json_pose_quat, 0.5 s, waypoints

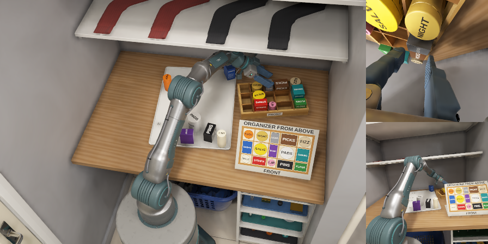R 740 -338 92, 24 -72 -65, 95 31 1, 49. Base. Camera -626 -467 1526, 56 25 -79, 29 -95 -9
{"arm": {"position": [0.740, -0.338, 0.092], "rotation": [0.342, 0.532, 0.735, -0.243], "gripper": 0.049}, "base": [0.000, 0.000, 0.000]}

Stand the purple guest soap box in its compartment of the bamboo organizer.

{"arm": {"position": [0.606, -0.221, 0.092], "rotation": [0.162, 0.572, 0.800, -0.082], "gripper": 0.043}}
